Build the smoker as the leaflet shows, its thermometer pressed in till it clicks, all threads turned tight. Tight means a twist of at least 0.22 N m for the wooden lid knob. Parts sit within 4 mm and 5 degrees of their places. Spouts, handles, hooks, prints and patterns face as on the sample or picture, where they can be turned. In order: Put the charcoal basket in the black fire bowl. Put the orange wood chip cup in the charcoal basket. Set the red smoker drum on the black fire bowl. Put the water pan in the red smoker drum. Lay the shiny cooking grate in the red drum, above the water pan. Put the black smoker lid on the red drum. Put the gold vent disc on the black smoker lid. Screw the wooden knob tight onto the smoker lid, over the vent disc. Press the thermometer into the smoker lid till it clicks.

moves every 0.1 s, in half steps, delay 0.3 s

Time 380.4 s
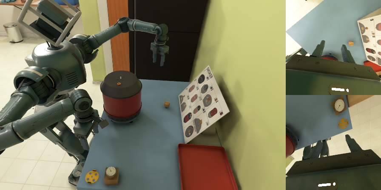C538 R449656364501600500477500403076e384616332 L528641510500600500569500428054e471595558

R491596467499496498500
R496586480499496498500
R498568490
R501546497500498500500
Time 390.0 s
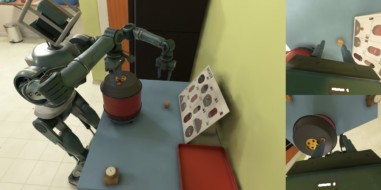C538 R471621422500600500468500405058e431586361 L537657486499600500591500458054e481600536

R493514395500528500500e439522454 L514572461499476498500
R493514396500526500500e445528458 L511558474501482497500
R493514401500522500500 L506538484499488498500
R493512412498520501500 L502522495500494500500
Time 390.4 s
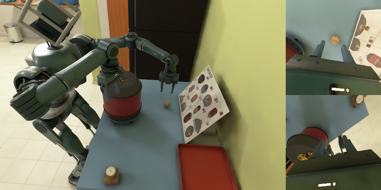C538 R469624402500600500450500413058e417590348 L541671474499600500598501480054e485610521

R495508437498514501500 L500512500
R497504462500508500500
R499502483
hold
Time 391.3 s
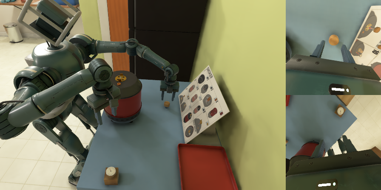C538 R468628372500600500431500428058e404598339 L543683469500600500600500493054e485616515

L502540504
L501546502
L500538500
L499524498
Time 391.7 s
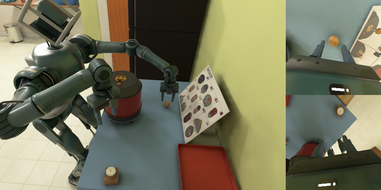C538 R467628372500600500431500428058e404598339 L544687469500600500600500494054e486618515

L499510498
hold
L500500500500498500460
L500500500500498500460
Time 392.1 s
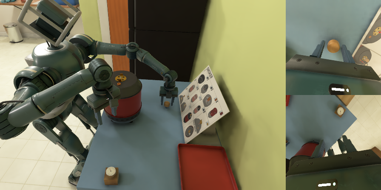C538 R468628372500600500431500428058e404598339 L544695470500600500600500494054e486622514

L500500500500500500460
L500500500500502500460
L500500500500500500463
hold
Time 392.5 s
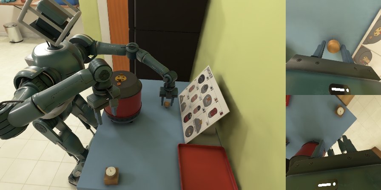C538 R468628372500600500431500428058e404598339 L544695470500600500600500494045e486622514

hold
hold
L500484500500498500500
L500462500500494500500
L500436500500486500500
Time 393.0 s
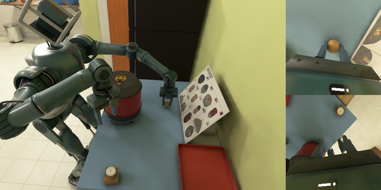C538 R468628372500600500431500428058e404598339 L544695470500600500600500494036e486622514

L498416501500478500500
L491402499500472500500
L484398498500468500500
L476398495501466502500
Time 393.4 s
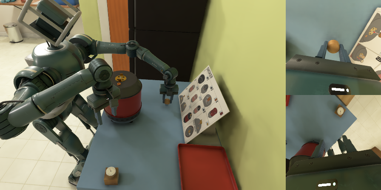C538 R468628372500600500431500428058e404598339 L544687469501600500600499500036e486618515

L468402492501466502500e485436511
L459408489500466500500
L452412488500464500500
L443418487501462502500
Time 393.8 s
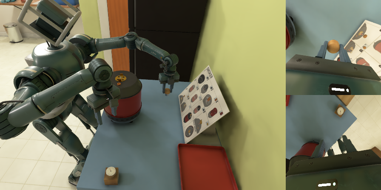C538 R468628372500600500431500428058e404598339 L540665469501600500597499523036e484606519

L437424483501464502500
L431430481500464500500
L427438481500464500500
L423442482501464502500
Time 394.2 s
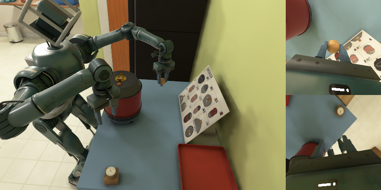C538 R468628372500600500431500428058e404598339 L530646466500600500587500549036e480592523

L418444480501462502500
L415444479500462500500e467450505
L415444479500464500500e464450502
L415446477499466503500e464454498
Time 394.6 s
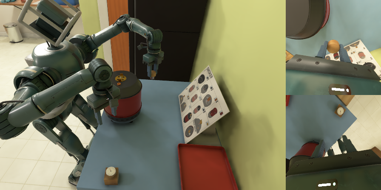C538 R468628372500600500431500428058e404598339 L516633463501600500574499568036e475582526

L412452476499466503500
L407460476500466500500
L407474476500470500500
L429506482500474500500
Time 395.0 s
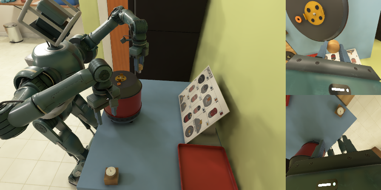C538 R467628372500600500431500428058e404598339 L497620458501600500552500585036e467571527

L457534490501480502500
L481536495501490502500
L495526498500496500500
L499514498
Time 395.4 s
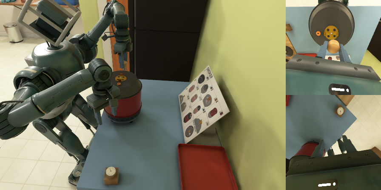C538 R467628372500600500431500428058e404598339 L477614453501600500531500595036e460564526

L500506500
hold
hold
hold
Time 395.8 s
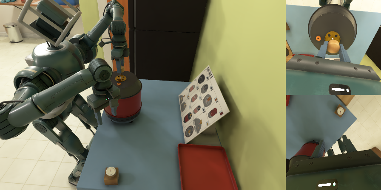C538 R468628372500600500431500428058e404598339 L473620452500600500523500597036e461564525

L500502500
L499506498
L497510497
L497510497
L497510497
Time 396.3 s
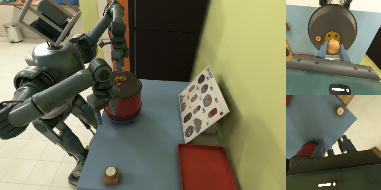C538 R468628372500600500431500428058e404598339 L473621452500600500523500597036e461565526

L497512499
L500512500
L500510500
L500510500
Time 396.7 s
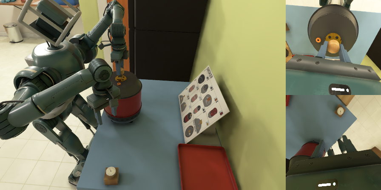C538 R468628372500600500431500428058e404598339 L472623451500600500523500597036e461565525

L500512500
L500510500
L500500500
hold
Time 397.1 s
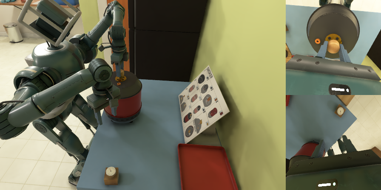C538 R468628372500600500431500428058e404598339 L472626451500600500523500597036e462565525

hold
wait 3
L500502500500516500500
L500504500501536502500
L500504500501564502500
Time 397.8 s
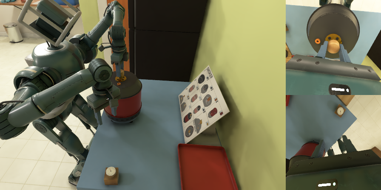C538 R468628372500600500431500428058e404598339 L472626451500600500523500597036e462566525

L500504500501588502500
L500504500501600502500e525528503
L500504500501602502500
L500504500501602502500
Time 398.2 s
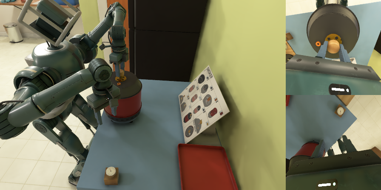C538 R467628372500600500431500428058e404598339 L473626451500600500548500588036e465568525

L500504500499602503500
L500504500499600503500e520528500
L499504498499602503500
L499502498499602503500
